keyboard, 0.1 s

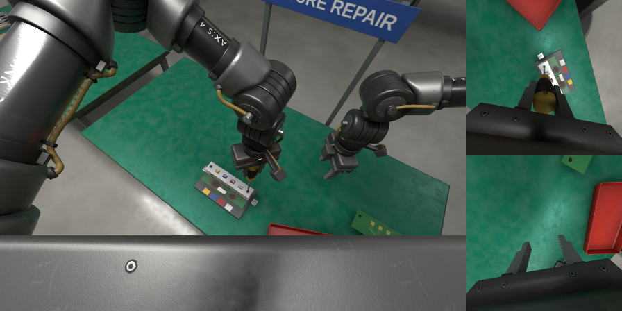R 298 566 283, 0 100 0, 0 0 -100, 55. L 53 507 244, 0 100 0, -96 0 -26, 33. Base. Head 0 60. Camera 1528, 0 87 50, 100 0 0

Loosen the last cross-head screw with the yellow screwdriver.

L> f4 q3 x33
